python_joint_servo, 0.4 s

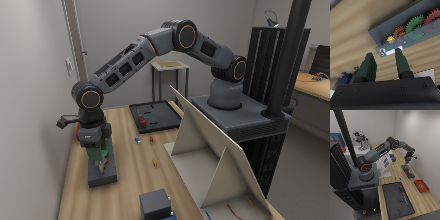R joints -18 56 63 0 60 -146, 622 178 120, -1 0 -100, -28 -96 0, 40. Torso joints 587. Base. Camera 566 717 498, -26 -86 -43, -96 29 -1
arm.servo_j([-0.307, 0.985, 1.108, 0.000, 1.054, -2.552])
arm.gripper.move(0.040)
torso.move(0.587)
base.move(0.000, 0.000, 0.000)

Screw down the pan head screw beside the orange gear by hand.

arm.servo_j([-0.319, 0.995, 1.089, -0.002, 1.063, -2.655])
